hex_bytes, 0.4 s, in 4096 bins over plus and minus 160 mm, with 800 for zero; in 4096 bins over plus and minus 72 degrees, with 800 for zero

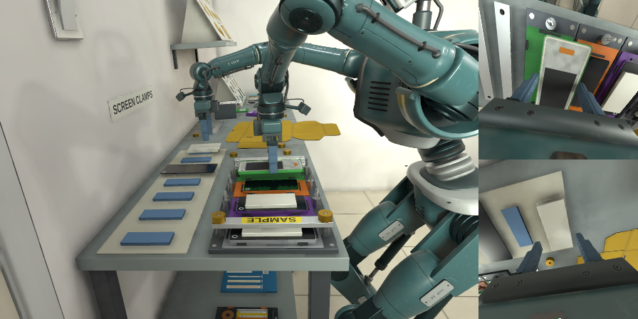R -128 278 1059, 1 100 0, 7 0 100, 66. L 69 288 769, 1 100 1, -8 1 -100, 75. Base. Camera 343, -2 34 94, 100 7 0

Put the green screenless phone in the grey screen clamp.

82B80A84F8008007F965E7FB76684280080080066D800800800
